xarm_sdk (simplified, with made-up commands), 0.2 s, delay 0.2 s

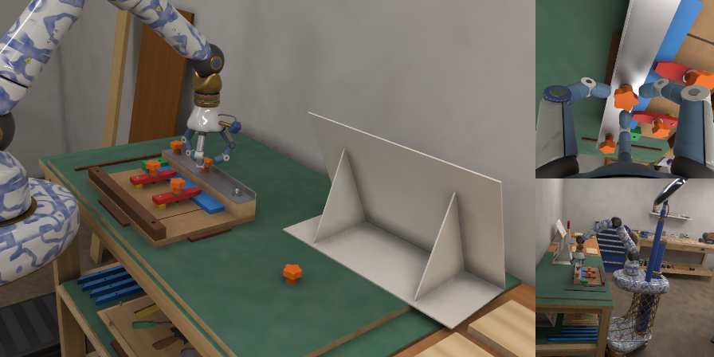R 536 -8 91, 0 -1 -100, -97 26 -1, 43, tips 0 -29 133, 25 15 132, -26 15 133. Base. Camera -132 -1052 593, 59 71 -39, 79 -61 8
arm.set_servo_cartesian([536.2, -7.7, 91.2, -179.7, -0.5, -105.1])
arm.set_gripper_position(259)
arm.move_thumb(0.0, -29.4, 132.7)
arm.move_index(25.4, 14.8, 132.2)
arm.move_middle(-26.0, 15.3, 132.6)
base.move(0.0, 0.0, 0.0)

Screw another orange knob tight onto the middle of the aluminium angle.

arm.set_servo_cartesian([535.6, -8.2, 90.9, -179.4, -0.2, -108.1])
arm.set_gripper_position(175)
arm.move_thumb(0.0, -22.9, 132.7)
arm.move_index(20.9, 12.3, 132.2)
arm.move_middle(-21.5, 12.3, 132.6)
base.move(0.0, 0.1, 0.0)
